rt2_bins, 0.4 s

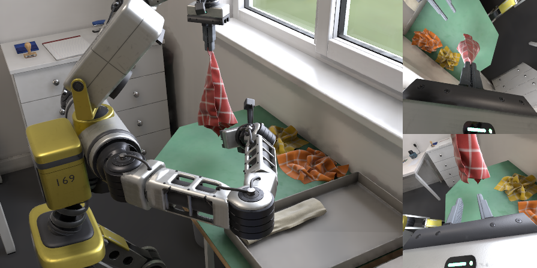R 405 -44 189, 10 91 -41, 99 -11 0, 33. L 424 106 401, 0 0 -100, -59 80 0, 2. Base. Camera -151 -1078 875, 35 79 -50, 90 -44 -5

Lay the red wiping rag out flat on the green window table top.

0 128 128 128 128 128 128 178 127 127 128 128 128 101 255 128 128 128
